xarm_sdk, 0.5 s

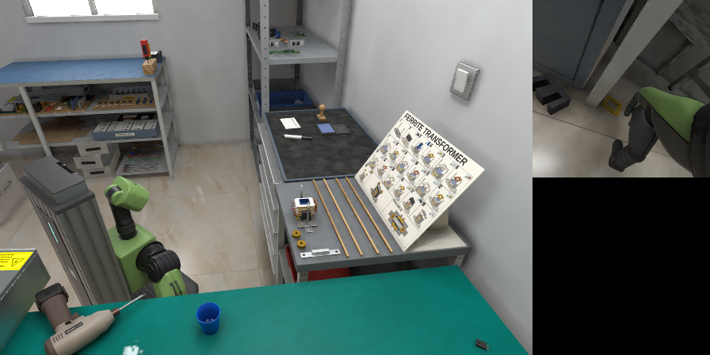R 362 -451 40, -3 -2 -100, 55 -83 0, 32, tips 16 14 108, 16 79 109, 6 43 74, -10 40 66. Base. Camera -349 -1023 1519, 65 54 -54, 63 -77 -1
arm.set_servo_cartesian([361.7, -451.2, 39.6, 179.9, 2.4, 33.4])
arm.set_gripper_position(282)
arm.move_thumb(15.8, 14.5, 108.1)
arm.move_index(15.7, 79.2, 108.8)
arm.move_middle(6.4, 43.5, 74.3)
arm.move_ring(-10.4, 39.7, 66.3)
base.move(0.0, 0.0, 0.0)

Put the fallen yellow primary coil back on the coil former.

arm.set_servo_cartesian([411.4, -499.3, 28.9, 178.6, 3.5, 32.9])
arm.set_gripper_position(287)
arm.move_thumb(15.5, 14.2, 108.2)
arm.move_index(15.7, 79.5, 108.8)
arm.move_middle(6.4, 43.5, 74.2)
arm.move_ring(-9.9, 39.5, 66.7)
